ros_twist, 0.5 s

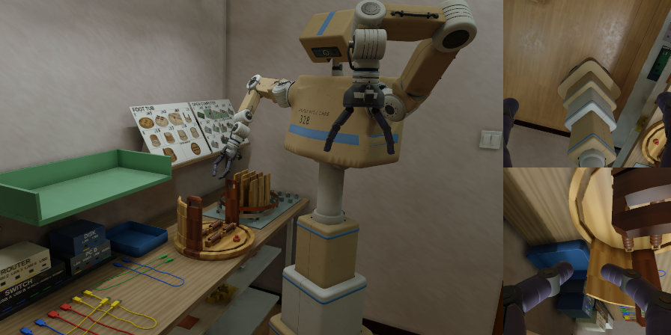R 246 -483 275, 51 -2 -86, -16 98 -12, 26, tips 0 -21 146, 0 21 146. L 335 400 561, 0 0 -100, 77 -64 0, 126, tips 0 75 146, 0 -74 147. Base. Camera 1030 982 716, -54 -81 -24, -84 55 2

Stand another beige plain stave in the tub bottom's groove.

right_twist: {linear: {x: -0.220, y: -0.110, z: 0.106}, angular: {x: 0.01, y: 0.39, z: 0.28}}
right_gripper: {position: 0.026}
right_thumb: {thumb_x: 0.000, thumb_y: 0.000, thumb_z: 0.000}
right_index: {index_x: 0.000, index_y: 0.000, index_z: 0.000}
left_twist: {linear: {x: 0.000, y: 0.001, z: 0.000}, angular: {x: 0.00, y: 0.00, z: 0.00}}
left_gripper: {position: 0.126}
left_thumb: {thumb_x: 0.000, thumb_y: 0.000, thumb_z: 0.000}
left_index: {index_x: 0.000, index_y: 0.000, index_z: 0.000}
cmd_vel: {linear: {x: 0.000, y: 0.000}, angular: {z: 0.000}}
